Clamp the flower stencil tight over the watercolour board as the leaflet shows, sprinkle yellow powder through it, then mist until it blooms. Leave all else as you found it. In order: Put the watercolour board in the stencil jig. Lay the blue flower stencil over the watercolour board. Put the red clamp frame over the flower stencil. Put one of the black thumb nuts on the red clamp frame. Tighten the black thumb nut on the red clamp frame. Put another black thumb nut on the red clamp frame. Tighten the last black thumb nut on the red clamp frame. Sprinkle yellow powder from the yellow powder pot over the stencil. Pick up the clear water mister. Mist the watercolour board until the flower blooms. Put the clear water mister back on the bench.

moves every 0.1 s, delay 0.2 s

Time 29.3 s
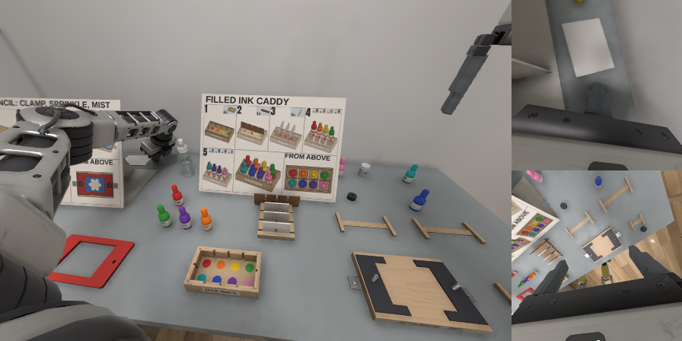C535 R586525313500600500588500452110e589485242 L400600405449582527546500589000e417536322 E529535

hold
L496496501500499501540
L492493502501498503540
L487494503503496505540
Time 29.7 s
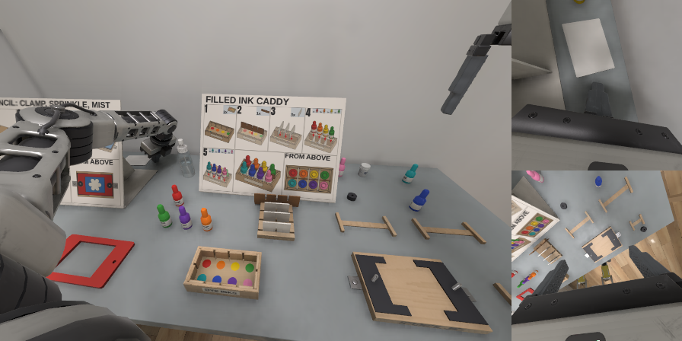C536 R586525313500600500588500452110e589485242 L399600405448581526545500589000e417536322 E529535

L481497503504494507540
L478500504504493508540
L479500504503494508519
L484501503502496507500
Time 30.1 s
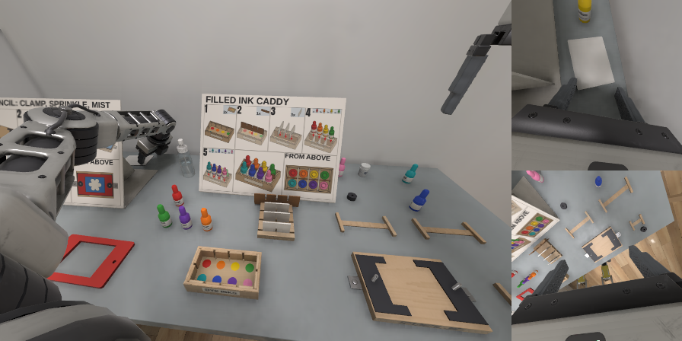C535 R586525313500600500588500452110e589485242 L392598407439575526538500592080e420537324 E529535

L490503502502498504500
L495505501501499502500
L498505501
L499504500
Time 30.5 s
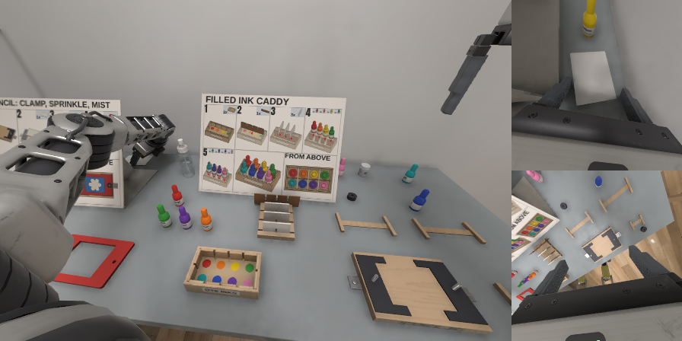C535 R586525313500600500588500452110e589485242 L387600408433570525534500594088e423540325 E529535

hold
hold
L500501500500500500497
hold
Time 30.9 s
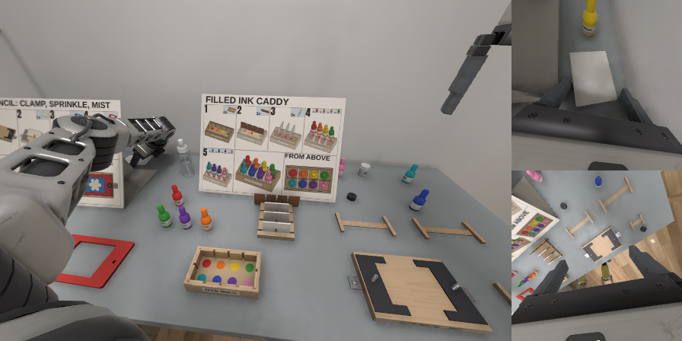C535 R586525313500600500588500452110e589485242 L387600408433570525534500594088e423541325 E529535

L500501500500500500497
hold
L499501500500500500497
hold
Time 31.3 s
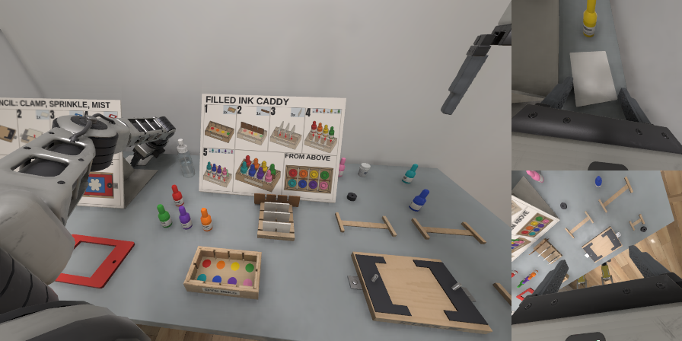C535 R586525313500600500588500452110e589485242 L387600408432569525534500594082e423541325 E529535

L500501500500500500497
hold
L500501500500500500497
hold
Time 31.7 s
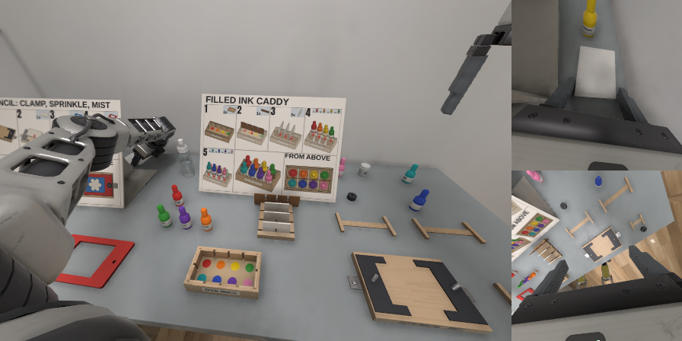C535 R586525313500600500588500452110e589485242 L387600408432569525534500594076e423541325 E529535

L500501500500500500497
hold
L500501500500500499497
hold
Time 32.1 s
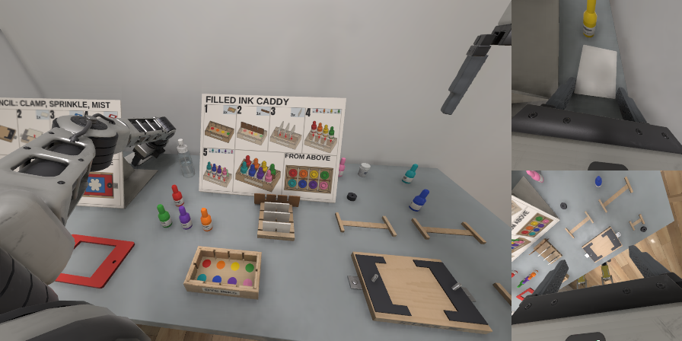C535 R586525313500600500588500452110e589485242 L387600408432569525534500594073e423541325 E529535

hold
L507501498498500497500
L515501497497501493500
L521501496496501490500
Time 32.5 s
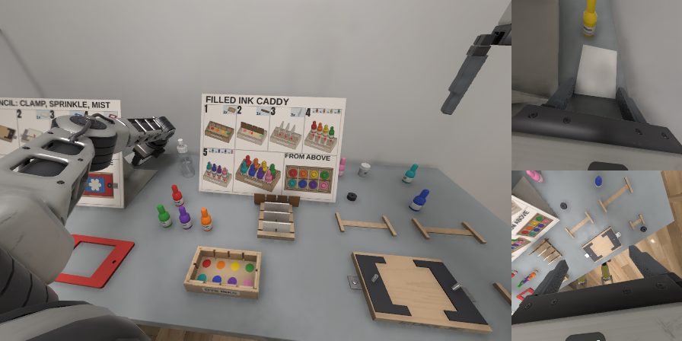C535 R586525313500600500588500452110e589485242 L387600407433571524534500594073e423541325 E529535

L523501495496501489500
L524501495496501489500
L524501495496500489500
L524501495496498489500
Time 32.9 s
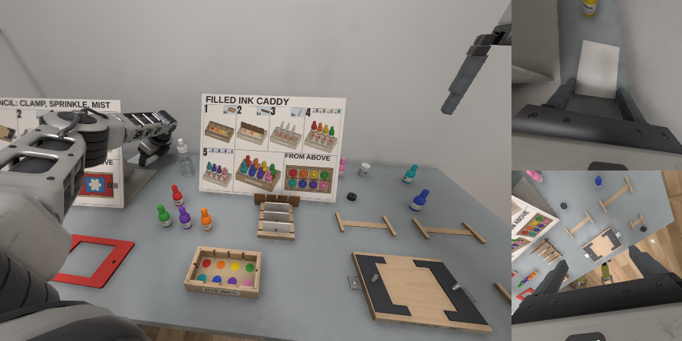C535 R586525313500600500588500452110e589485242 L397600406446581521536500593073e421538324 E529535

L524501495496497489500
L523501495496497489500
L523501495496497489500
L524501494496496488500
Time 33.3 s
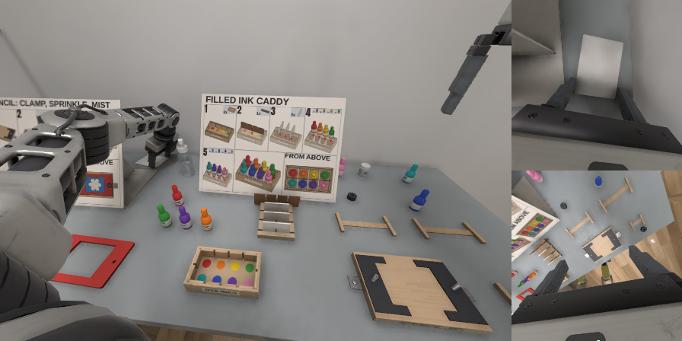C536 R586525313500600500588500452110e589485242 L408601403460590514533500595073e422538325 E529535

L524502493496495487500
L524502492496493485500
L524502492495492484500
L521502493496493485500
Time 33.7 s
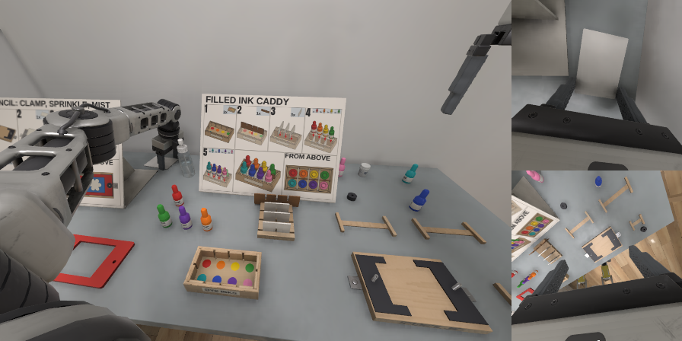C535 R586525313500600500588500452110e589485242 L418601400477597506525500597073e424538326 E529535

L518501495498495488513e499498501
L510501497499497493500
hold
hold
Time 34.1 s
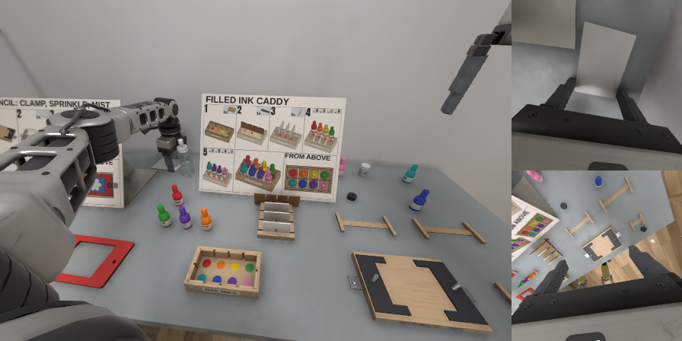C535 R586525313500600500588500452110e589485242 L425602398494600501517500598086e425538326 E529535

L500500500500499499500
L497500500500499498500
L493500501499498497500
L490500501499498497500
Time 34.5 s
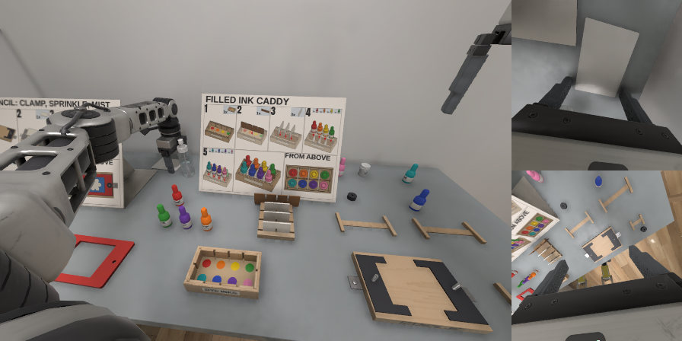C535 R586525313500600500588500452110e589485242 L425602398496600501516500599086e425538326 E529535

L492500501500498497500
L495500501
hold
L500500500
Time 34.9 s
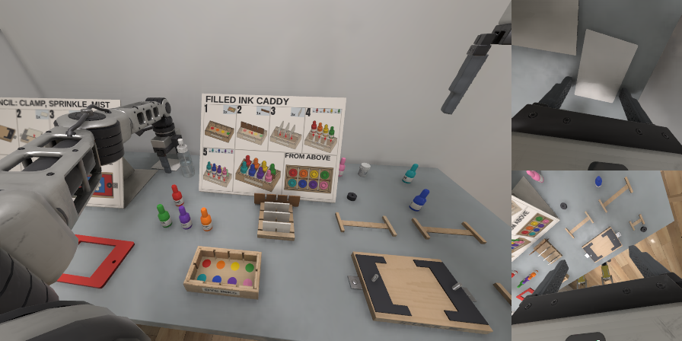C535 R586525313500600500588500452110e589485242 L422602399500600500514500599086e427539327 E529535

hold
hold
L498500501
L495500501499501500500
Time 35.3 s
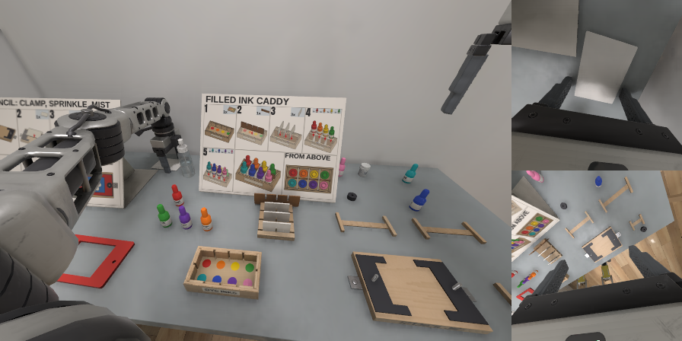C535 R586525313500600500588500452110e589485242 L422602399500600500514500599086e427539327 E529535

L494501500
L495501500
hold
hold
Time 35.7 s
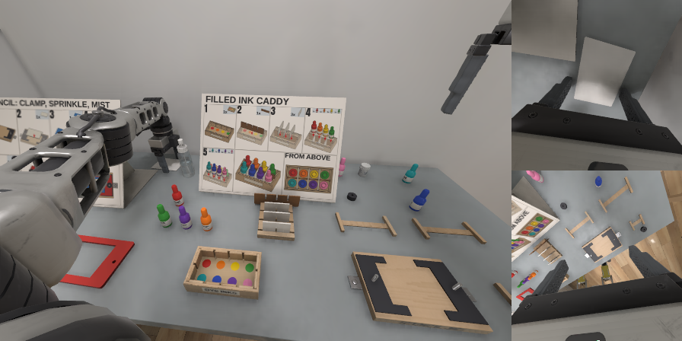C535 R586525313500600500588500452110e589485242 L419602399500600500515500599086e430540328 E529535

hold
L500501500500501500460
L500501500500501500460
L500501500500500500460
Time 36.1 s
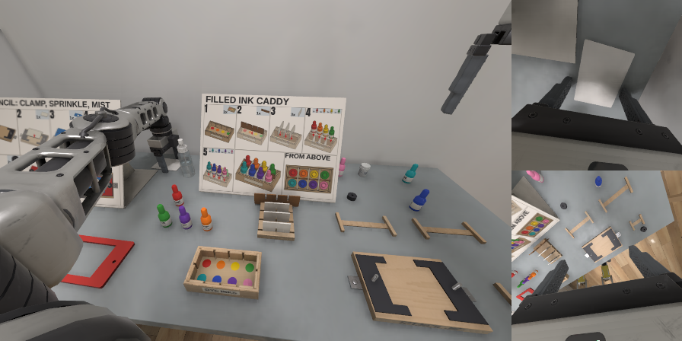C535 R586525313500600500588500452110e589485242 L419602399500600500515500599074e431541328 E529535

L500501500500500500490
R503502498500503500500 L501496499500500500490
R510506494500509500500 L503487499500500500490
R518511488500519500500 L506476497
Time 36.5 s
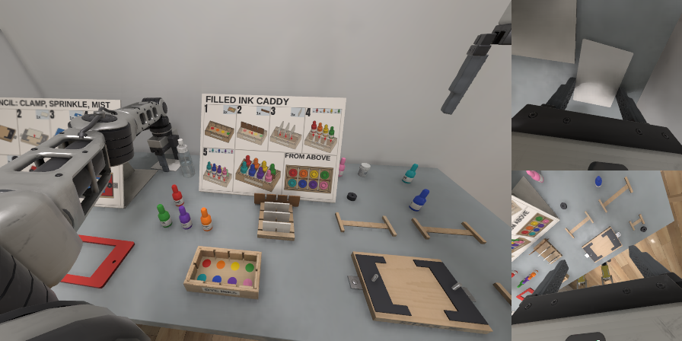C536 R587525312500600500586500449110e589485241 L420601399500600500515500599073e429540327 E529535

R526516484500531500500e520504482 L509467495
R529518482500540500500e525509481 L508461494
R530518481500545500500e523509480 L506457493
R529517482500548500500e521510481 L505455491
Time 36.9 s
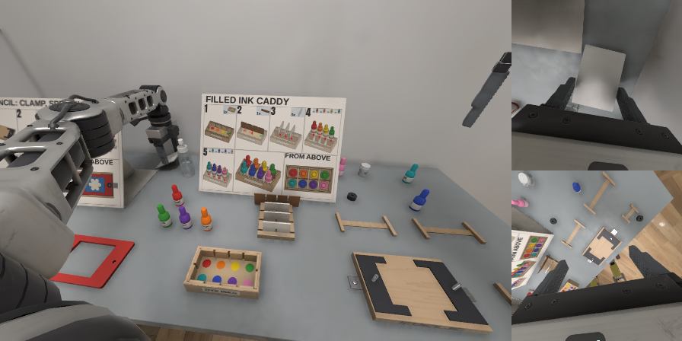C535 R596532306500600500558500419110e597487235 L423588397500600500515500599074e422533325 E529535

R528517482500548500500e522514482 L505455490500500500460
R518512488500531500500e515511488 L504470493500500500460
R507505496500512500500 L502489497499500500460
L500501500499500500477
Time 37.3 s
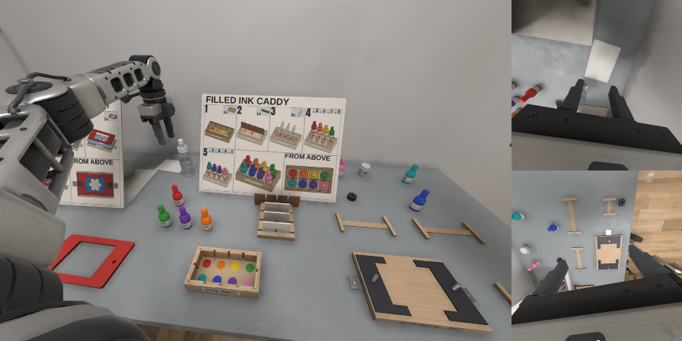C535 R607538299500600500500500400110e605492228 L424570394500600501515499599023e418526322 E529535

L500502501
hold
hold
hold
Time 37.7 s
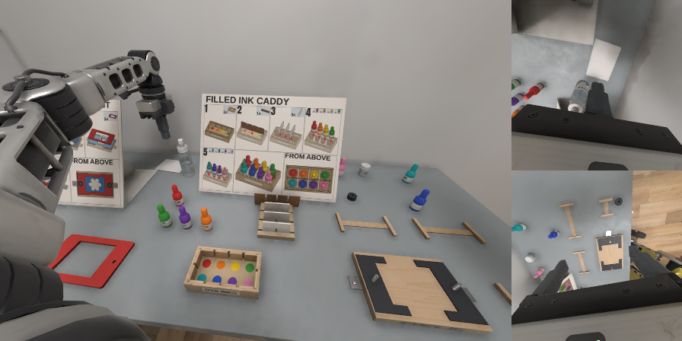C535 R608538299500600500498500400110e605492227 L425571394500600500515500599000e419526323 E529535

R500500500 L499508502500501500540
L498517503500503500540
L498526505500504500540
L497531505500504500540
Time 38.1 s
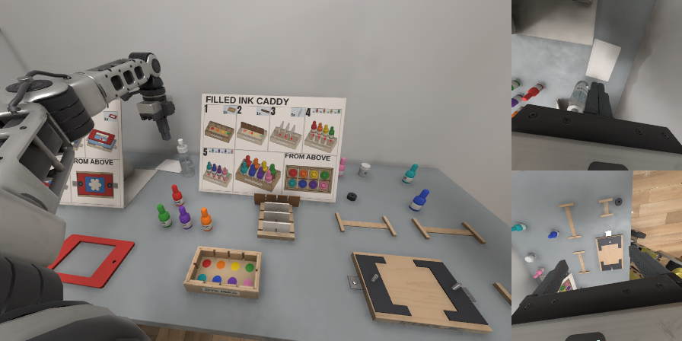C535 R608538299500600500498500400110e605492227 L424574394500600500517500598031e419527323 E529535

L497532505500503500540
L497532504501502500521
L498532503
L497531502
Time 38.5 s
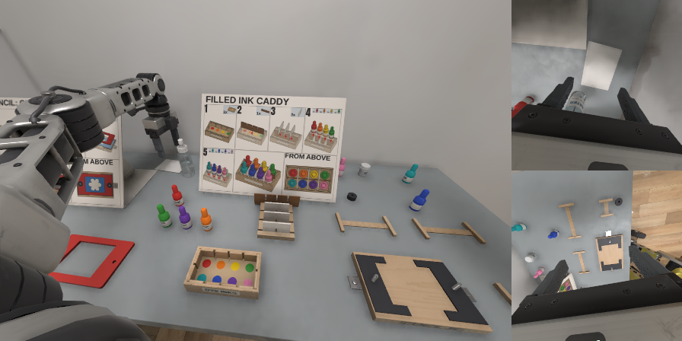C536 R608538299500600500498500400110e605492227 L423590396500600500522500598090e421533324 E529535

L498526502
L499519501
L499514500
L500511500
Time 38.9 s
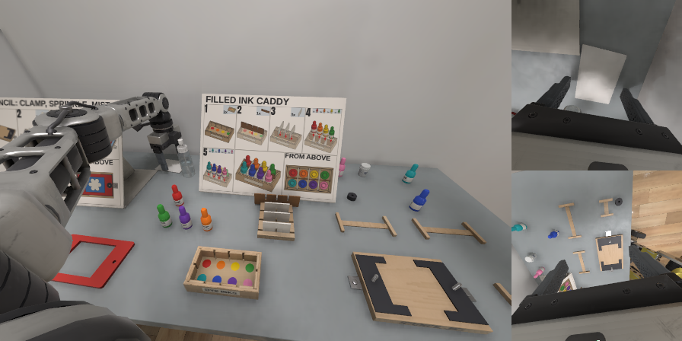C536 R608538299500600500498500400110e605492227 L422600397500600500522500598090e422538325 E529535

L500507500
hold
hold
L500502500500500500460
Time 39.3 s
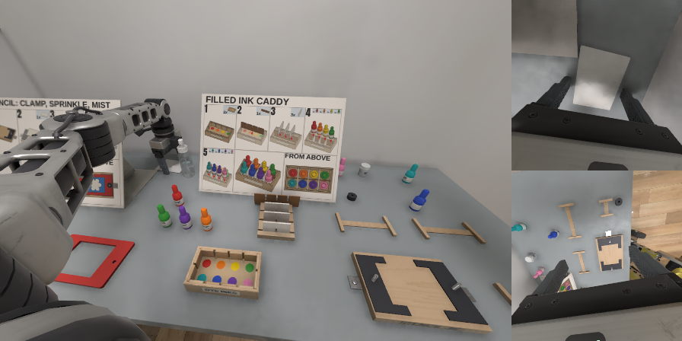C535 R608538299500600500498500400110e605492227 L422602397500600500522500598090e423539325 E529535

L500502500500500500460
L500502500500500500460
L500502501500500500490
L500500501500500500490
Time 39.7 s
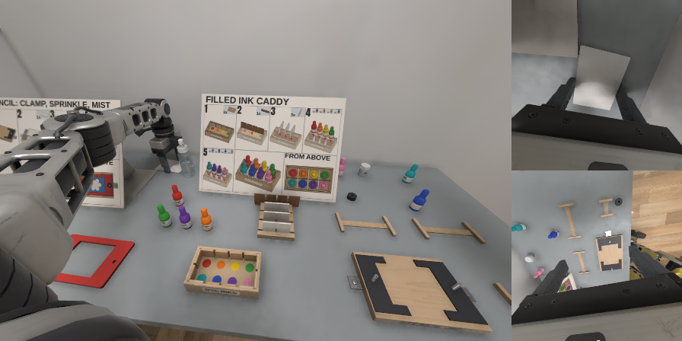C535 R608538299500600500498500400110e605492227 L422602397500600500522500598073e422539325 E529535

L500494500500500500490
L500484500
L500473499500499500500
L500466498e496482498
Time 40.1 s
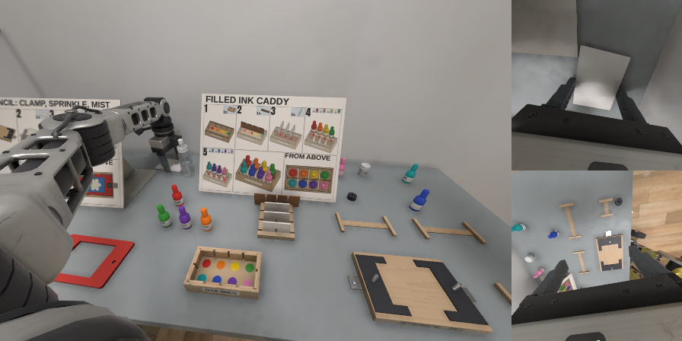C536 R608538299500600500498500400110e606492227 L422599397500600500522500597073e422538325 E529535

L501461498500499500500
L502458497500498500500
L502456495
L503455493499499500500
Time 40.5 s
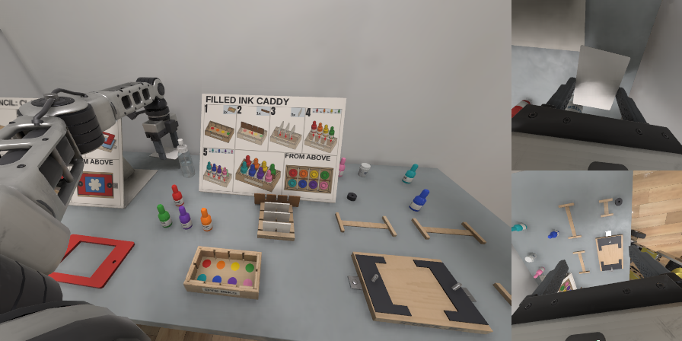C536 R608538299500600500498500400110e605492227 L423580396500600500520500598073e420531324 E529535

L508454488499499500500
L513455482
L517463472500500500500e477487484
L521475463
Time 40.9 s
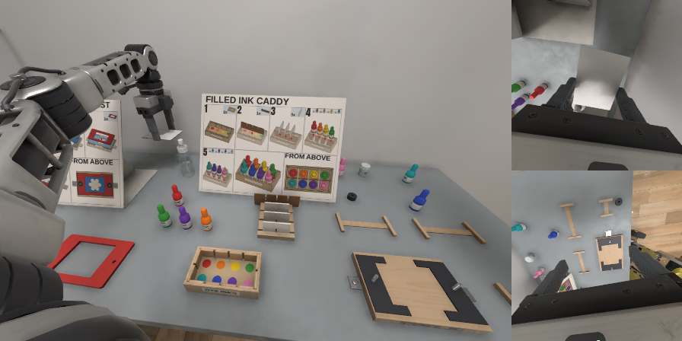C536 R608538299500600500498500400110e605492227 L426562391500600500519500598073e417523321 E529535

L524488456
L526497454499501499500
L530502455
L534503457499501499500
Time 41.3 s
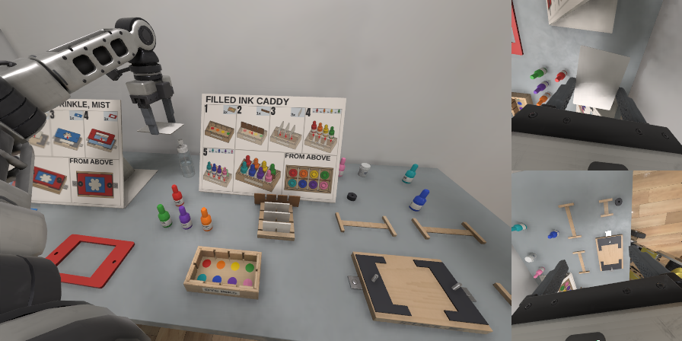C535 R608538299500600500498500400110e605492227 L438555371500600501520499598073e405524312 E529535

L539505462
L544506467499499500500
L547507471e510493508
L549508473499499499500e513492510
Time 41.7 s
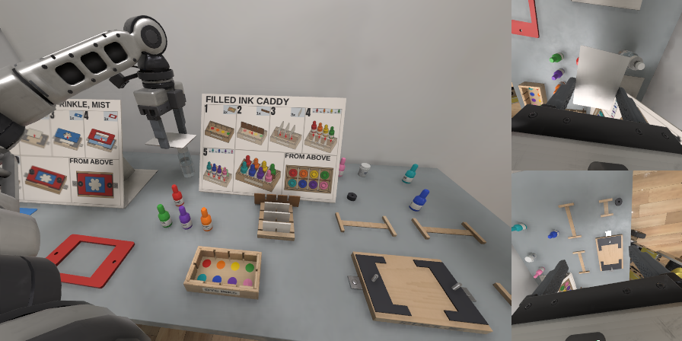C535 R608538299500600500498500400110e606492227 L452557357499600501520499598073e402526311 E529535

L549508474499499499500e518491513
L549508474499499499500e522491515
L550507474499498499500e525490516
L549507474e529489516
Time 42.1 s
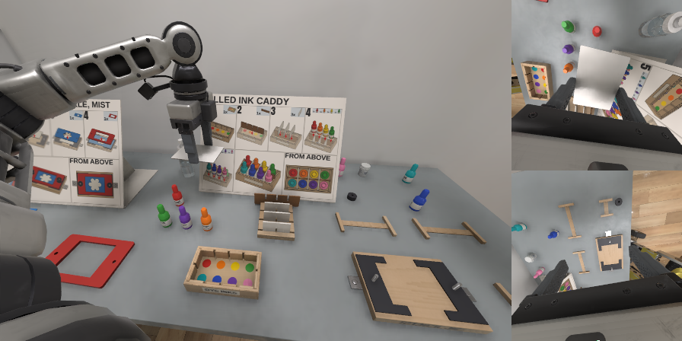C536 R608538299500600500498500400110e605492227 L473560345499600500518500598073e409522316 E529535

L549507474500499500500
L549507474500499500500
L548507474500499499500
L548507475500499499500e541491512
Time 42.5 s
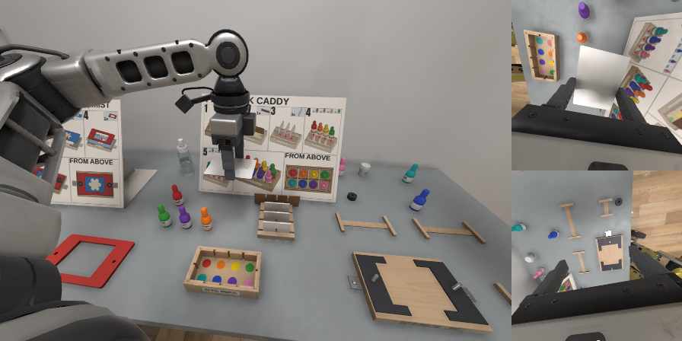C536 R608538299500600500498500400110e605492227 L494563334499600500516500599073e424517323 E529535

L548507475499498499500e544490509
L548507474e547492507
L547507474500499500500e548494504
L547507475e550495501
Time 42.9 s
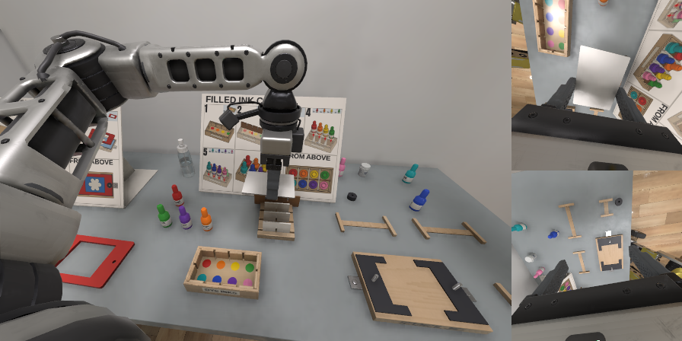C536 R608538299500600500498500400110e605492227 L515566323499600500513500599073e443513327 E529535

L548507475500499499500e550496497
L548507475500498499500
L547509475
L547512475500499499500
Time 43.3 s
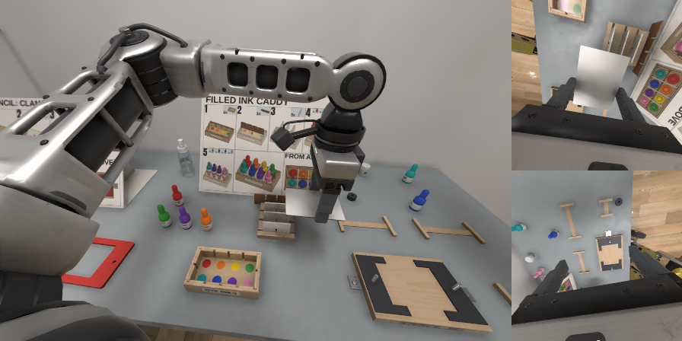C535 R608538299500600500498500400110e605492227 L538570310499600500511500599073e466512326 E529535

L546516476500499499500
L545519477e546509482
L543524478e543511480
L542526479
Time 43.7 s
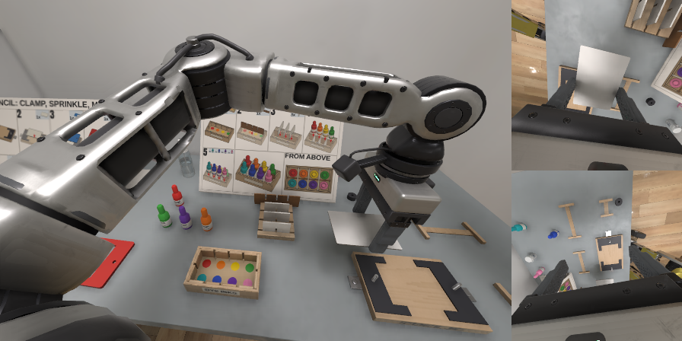C536 R608538299500600500498500400110e605492227 L556576301499600500510500599073e487515320 E529535

L540527481
L536526483
L525522488
L514517494
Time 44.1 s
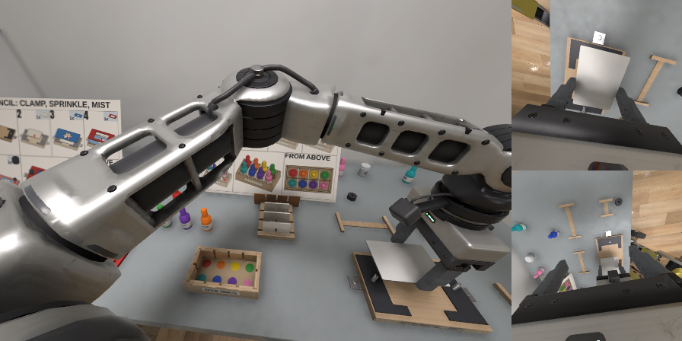C535 R608538299500600500498500400110e605492227 L575588291499600500510501599073e504523310 E529535

L506509499
hold
L500500501
hold
